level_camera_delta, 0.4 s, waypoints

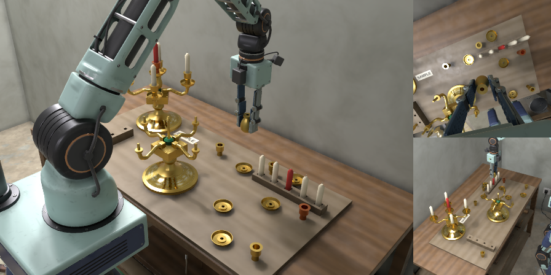R 120 580 1055, 1 100 1, 64 0 -77, 35. Base. Camera 1613, 1 51 86, 100 -1 0

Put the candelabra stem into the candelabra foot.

R358465522499493502490 B500500500
